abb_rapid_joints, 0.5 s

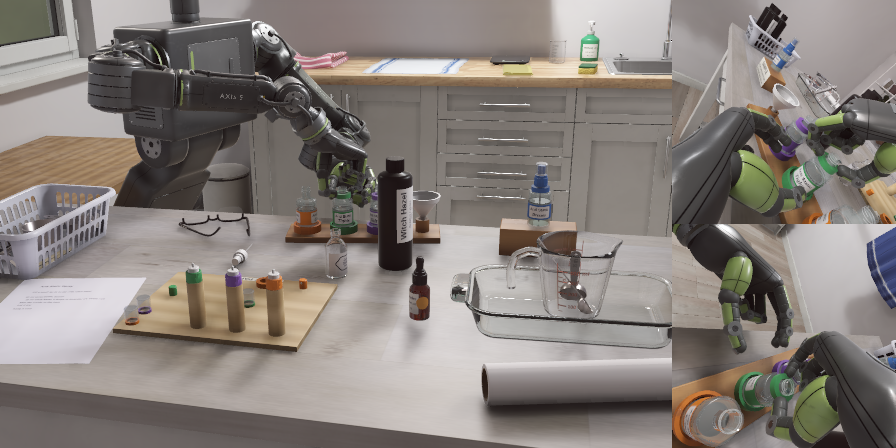R joints 95 45 -101 96 96 -46 -22, 532 -134 77, 14 -10 -99, 37 93 -4, 14, tips 17 26 107, 17 66 108, 6 45 63, -11 43 56, -22 42 51. L joints 38 24 -70 109 -23 -49 150, 504 -74 64, 40 -88 -25, -91 -42 0, 50, tips 15 -15 125, 23 -79 126, 6 -79 125, -10 -41 66, -21 -39 60. Torso joints 422. Base. Camera 1337 -1301 512, -55 77 -32, 82 57 -3
T_ROB_R: MoveAbsJ [95.2,44.7,-101.5,96.0,96.2,-46.2,-22.4], vmax, fine, tool0;
T_ROB_R: g_MoveTo 14.2;
T_ROB_R: Set_thumb [17.1,26.1,106.9];
T_ROB_R: Set_index [17.3,66.0,108.1];
T_ROB_R: Set_middle [6.3,44.6,62.7];
T_ROB_R: Set_ring [-10.6,43.4,55.7];
T_ROB_R: Set_little [-22.1,41.7,50.8];
T_ROB_L: MoveAbsJ [38.0,24.4,-70.3,109.5,-23.0,-49.3,149.7], vmax, fine, tool0;
T_ROB_L: g_MoveTo 49.7;
T_ROB_L: Set_thumb [15.4,-14.6,124.6];
T_ROB_L: Set_index [23.3,-79.3,125.8];
T_ROB_L: Set_middle [6.4,-79.3,125.4];
T_ROB_L: Set_ring [-9.6,-40.7,65.7];
T_ROB_L: Set_little [-21.4,-39.0,59.7];
Set_torso [421.8];
Set_base [0.0,0.0,0.0];

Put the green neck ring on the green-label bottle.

T_ROB_R: MoveAbsJ [96.5,44.6,-102.6,95.4,98.3,-46.0,-24.2], vmax, fine, tool0;
T_ROB_R: g_MoveTo 21.2;
T_ROB_R: Set_thumb [16.1,19.9,107.5];
T_ROB_R: Set_index [16.2,72.7,107.9];
T_ROB_R: Set_middle [6.3,44.2,63.0];
T_ROB_R: Set_ring [-10.8,43.7,55.4];
T_ROB_R: Set_little [-21.7,41.7,50.8];
T_ROB_L: g_MoveTo 49.9;
T_ROB_L: Set_thumb [15.5,-14.8,124.7];
T_ROB_L: Set_index [23.3,-79.0,125.8];
T_ROB_L: Set_middle [6.4,-78.9,125.3];
T_ROB_L: Set_ring [-9.6,-40.8,65.8];
T_ROB_L: Set_little [-21.3,-39.1,59.1];
Set_base [0.1,0.0,0.0];
